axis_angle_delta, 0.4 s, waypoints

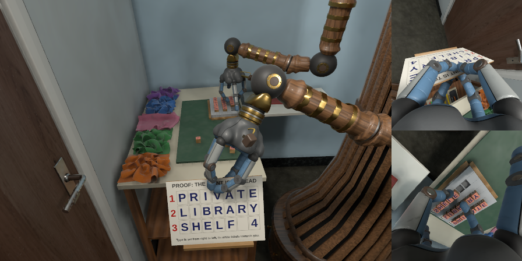R 491 -389 867, 0 1 -100, 100 9 0, 29, tips 0 -24 179, 140 0 163, 0 25 180, -140 0 162. L 588 402 1028, 48 43 -76, 58 49 65, 4, tips 0 12 175, 11 0 175, 0 -12 176, -11 -1 176. Base. Camera 575 835 1484, 9 -83 -55, -100 -6 -8

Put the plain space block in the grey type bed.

right position: 0.4 8.6 0.6; rotation: 0.00 0.00 1.00 22.0; gripper: 2.8; thumb: 0.0 0.0 0.0; index: 0.6 0.0 -0.5; middle: 0.0 -0.1 0.0; ring: -0.5 0.0 -0.4
left position: 0.0 0.0 0.1; rotation: 1.00 -0.01 -0.02 0.2; gripper: 0.0; thumb: -0.5 -2.1 -1.6; index: -3.5 -1.9 -3.1; middle: 1.7 3.8 -3.5; ring: 3.3 1.5 -2.8
base: 0.0 0.0 0.0
